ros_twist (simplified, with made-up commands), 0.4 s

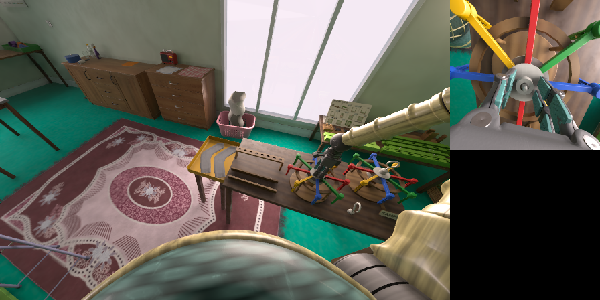R 564 -617 160, 1 0 -100, 79 -61 1, 44. Base. Head -8 46. Camera 130 -12 871, 69 -9 -72, -14 -99 0

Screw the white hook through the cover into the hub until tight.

twist: {linear: {x: -0.055, y: -0.045, z: 0.094}, angular: {x: -0.02, y: 0.00, z: 0.44}}
gripper: {position: 0.050}
cmd_vel: {linear: {x: 0.000, y: 0.000}, angular: {z: 0.000}}
head: {pan: 0.00, tilt: 0.00}
